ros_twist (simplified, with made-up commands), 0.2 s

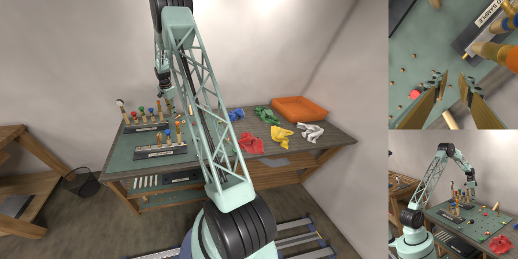R 820 -373 144, 0 -9 -100, 100 -1 0, 29. Base. Head -45 41. Camera 39 150 766, 53 -53 -66, -71 -70 0

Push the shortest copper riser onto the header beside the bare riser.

twist: {linear: {x: 0.106, y: -0.155, z: -0.093}, angular: {x: -0.11, y: 0.05, z: 0.10}}
gripper: {position: 0.029}
cmd_vel: {linear: {x: 0.000, y: 0.000}, angular: {z: 0.00}}
head: {pan: 0.00, tilt: 0.00}
